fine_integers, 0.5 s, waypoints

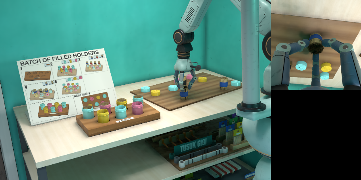R 475 92 73, 1 0 -100, 29 96 0, 35, tips 0 -26 146, 22 12 146, -23 13 146. Base. Camera -816 958 602, 86 -40 -33, -44 -90 -5
47549,9179,7265,4668,30995,1,3505,0,-2565,14629,2177,1220,14641,-2263,1272,14640,0,0,0

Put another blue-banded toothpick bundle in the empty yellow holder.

47100,11908,13593,4702,30936,40,2005,0,-1332,14116,530,277,13832,-655,342,13846,-80,-29,2
